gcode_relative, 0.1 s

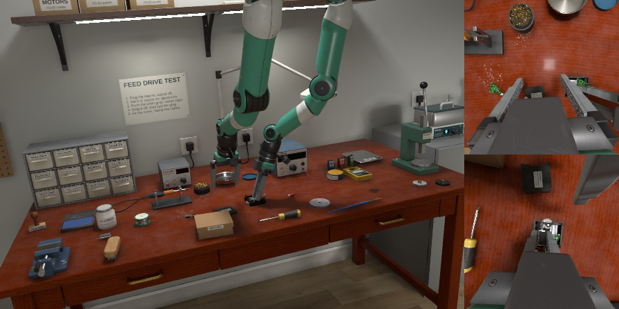R 256 -58 31, 20 27 -94, 82 -57 1, 19. L 349 8 87, 29 -16 -94, -48 -88 0, 80. Base. Camera -539 1006 601, 62 -73 -29, -78 -62 -8

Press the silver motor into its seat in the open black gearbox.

T1 G91 G1 X0.1 Y0.0 Z1.3 A0.0 B0.0 C0.0 S14.3
